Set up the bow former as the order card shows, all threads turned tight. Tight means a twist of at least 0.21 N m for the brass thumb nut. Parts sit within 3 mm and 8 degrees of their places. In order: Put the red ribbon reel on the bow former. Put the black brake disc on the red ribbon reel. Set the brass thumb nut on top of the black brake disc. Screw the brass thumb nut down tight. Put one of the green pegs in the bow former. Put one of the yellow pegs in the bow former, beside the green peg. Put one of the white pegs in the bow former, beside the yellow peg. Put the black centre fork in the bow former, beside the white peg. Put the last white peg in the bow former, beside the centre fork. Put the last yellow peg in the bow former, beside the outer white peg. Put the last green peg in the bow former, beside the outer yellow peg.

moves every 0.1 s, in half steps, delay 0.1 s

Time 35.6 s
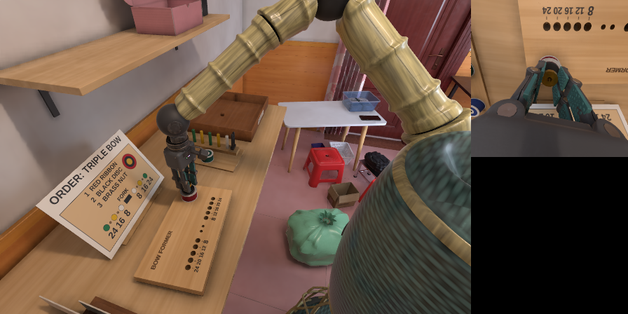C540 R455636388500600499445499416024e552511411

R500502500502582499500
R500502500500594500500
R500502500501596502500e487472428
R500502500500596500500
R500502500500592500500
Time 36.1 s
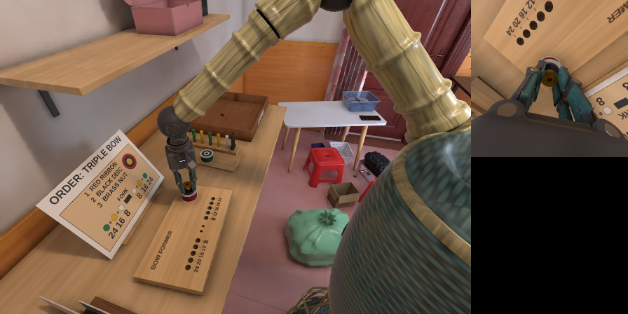C540 R455637388500600500403500477024e549505397

R500502500502590499500e489488453
R500504500502588499500e494498487
R500504500500588500500e499502503
R500504500500590500500e500502504
R500504500500588500500e498502501
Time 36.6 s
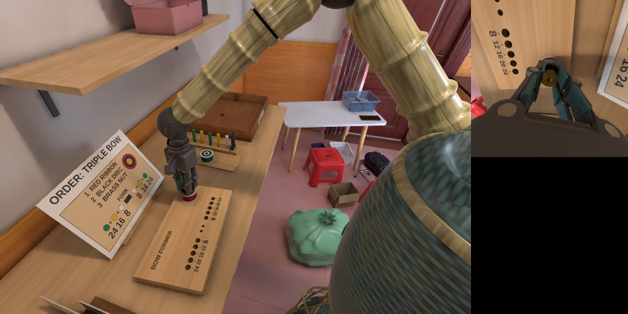C540 R455637388500600500419500559024e547502387

R500504500501576502500e499502498
R500504500500558500500e498502497
R500504500500534500500e497502499
hold
hold
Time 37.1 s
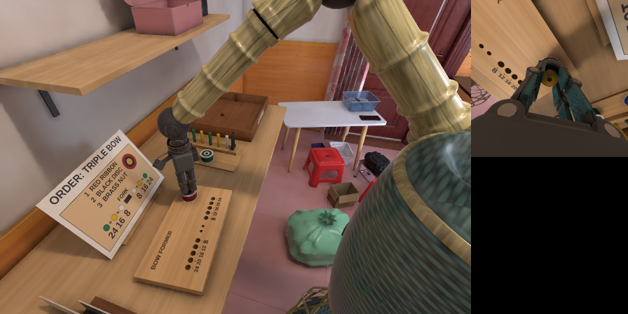C540 R455638388500600500460500592024e546502387

R500500500
hold
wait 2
R500502500500498500515
R500504500500494500500
R499502498500484500500
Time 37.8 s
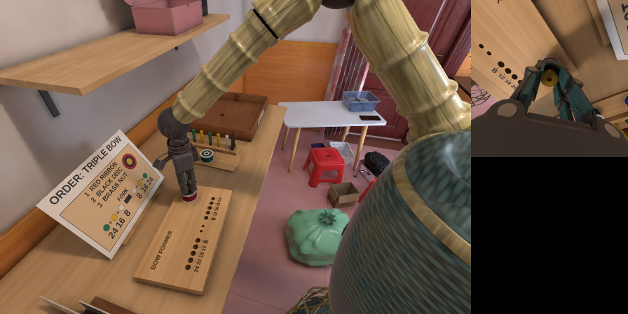C540 R455638388500600500459500591036e547502387

R499500498500468500500
R500498500500436500500e510514548
R500500500500406500500e514524574
R500500500500394500500
R500500500500392500500e514534581
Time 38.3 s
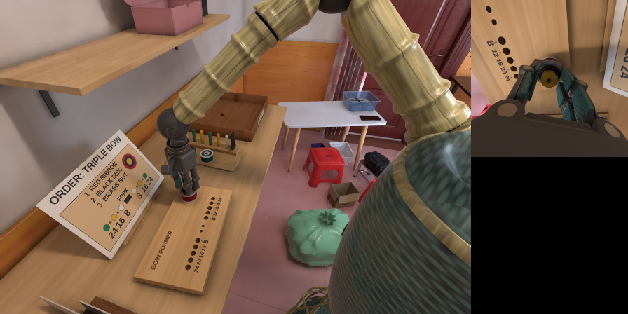C540 R455638388500600500416500555040e548506397

R499498498498392501500
R500500500498392501500e512544578
R501500502500392500500
R500500500500390500500e508550568
R499500498500390500500
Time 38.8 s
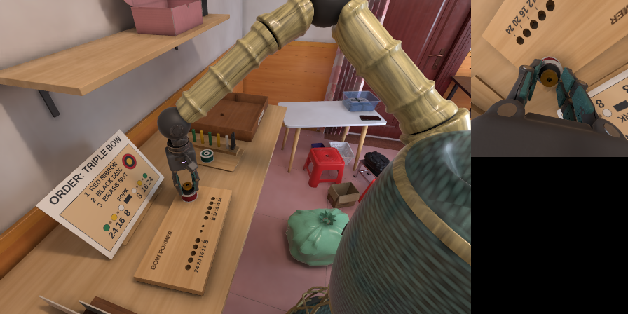C540 R455638388500600500410500456040e552516418

R500500500500392500500e506552558
R499500498500392500500
R500500500499392498500e505552549
R500500500499390498500
R500500500500390500500e504550540
